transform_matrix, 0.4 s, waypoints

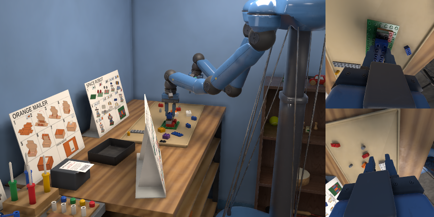R 411 -489 137, 13 -10 -99, -99 3 -13, 30. L 520 -161 80, 1 0 -100, -100 4 -1, 30. Base. Camera 252 1839 706, 15 -95 -28, -99 -15 0
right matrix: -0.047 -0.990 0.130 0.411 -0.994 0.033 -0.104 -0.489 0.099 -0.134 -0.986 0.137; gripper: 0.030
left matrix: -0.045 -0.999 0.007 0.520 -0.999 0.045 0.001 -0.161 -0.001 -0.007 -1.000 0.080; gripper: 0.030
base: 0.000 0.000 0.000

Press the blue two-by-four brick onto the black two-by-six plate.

right matrix: -0.046 -0.991 0.127 0.414 -0.994 0.033 -0.103 -0.491 0.098 -0.131 -0.987 0.136
left matrix: -0.045 -0.999 -0.002 0.519 -0.999 0.045 0.003 -0.162 -0.003 0.002 -1.000 0.075; gripper: 0.000
